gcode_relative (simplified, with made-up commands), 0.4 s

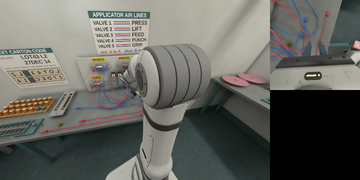R 419 -189 154, 2 -49 -87, -100 -5 1, 26. Base. Head -29 37. Camera 0 108 601, 70 -39 -60, -49 -87 0

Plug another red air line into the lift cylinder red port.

G91 G1 X-40.1 Y18.8 Z-35.6 A-0.1 B0.3 C-14.3 S25.5
